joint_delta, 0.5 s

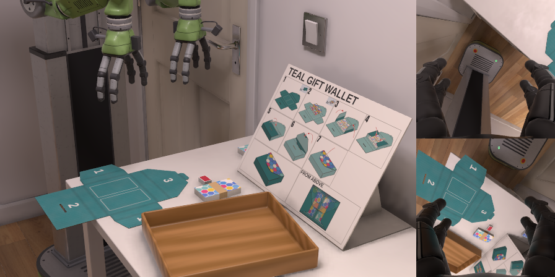R joints -9 -47 87 70 124 142 18, 386 -150 225, -1 0 -100, -42 91 0, 120, tips 18 -68 147, 18 68 147, -18 68 147, -18 -68 147. L joints -20 -48 70 90 122 146 -103, 331 103 201, 0 0 -100, 43 -90 0, 120, tips 18 68 147, 18 -68 147, -18 -68 147, -18 68 147. Torso joints 841. Base. Camera 1671 -930 747, -71 58 -41, 63 77 -1

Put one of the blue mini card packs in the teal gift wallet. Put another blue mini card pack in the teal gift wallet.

R477681485299555427195486t500508501i500488502m500488502r500512502 L570631445443464541790479t500487502i500519503m500519503r500481503 T504 B500500500
